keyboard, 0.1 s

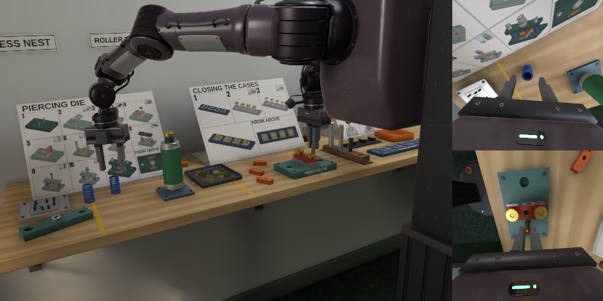R 268 320 1127, 0 100 -1, -45 1 89, 11. L -349 315 994, 0 100 0, 100 0 -7, 48. Base. Camera 399, -1 28 96, 100 5 0

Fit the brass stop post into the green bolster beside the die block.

R> f3 x10
